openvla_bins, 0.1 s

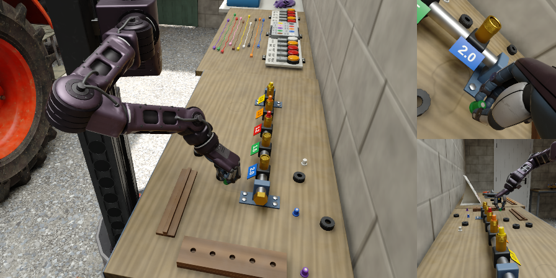R 49 106 849, -1 80 60, 97 15 -18, 6, tips 13 29 105, 20 49 105, 5 47 105, -8 34 51, -18 33 46. Base. Camera 1495, 0 -80 -60

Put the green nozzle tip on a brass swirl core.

136 111 126 128 122 123 0 128 129 128 128 128 128 128 128 128 128 128 128 128 128 128 128 128 128
